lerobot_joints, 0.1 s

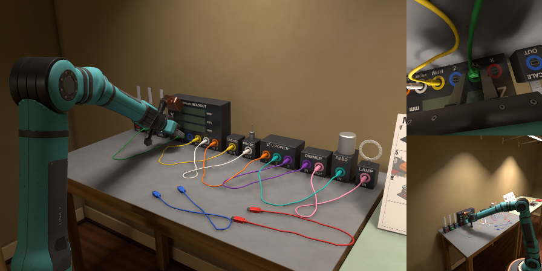R joints -42 10 108 -61 20 73, 716 505 46, 76 28 -59, -34 94 0, 26. Camera 23 -784 561, 50 80 -34, 84 -54 -3
{"j1.pos": -42.3, "j2.pos": 10.1, "j3.pos": 107.8, "j4.pos": -61.3, "j5.pos": 20.4, "j6.pos": 73.3, "grip.pos": 23}

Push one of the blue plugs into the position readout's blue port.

{"j1.pos": -42.4, "j2.pos": 9.9, "j3.pos": 108.0, "j4.pos": -62.2, "j5.pos": 20.4, "j6.pos": 74.0, "grip.pos": 28}
